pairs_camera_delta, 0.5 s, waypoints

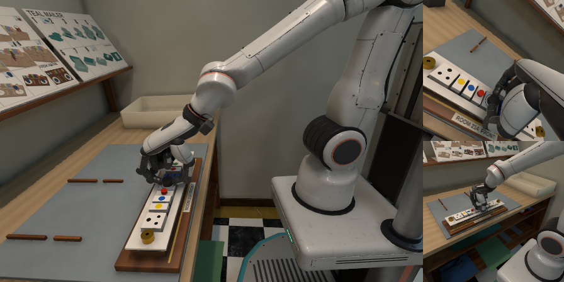R -117 116 598, 2 90 43, -100 -2 7, 11, tips 25 43 154, 25 87 156, 9 64 89, -15 60 80, -31 59 73. Base. Camera 429, -6 -89 -45

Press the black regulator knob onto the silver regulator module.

position x=+0 y=-5 z=-3 rotation rx=+0.0 ry=+0.0 rz=+0.0 grip=-11 thumb thumb_x=+2 thumb_y=+5 thumb_z=-1 index index_x=+1 index_y=-6 index_z=-2 middle middle_x=+0 middle_y=+0 middle_z=+0 ring ring_x=+0 ring_y=+1 ring_z=+0 little little_x=+1 little_y=+0 little_z=+0
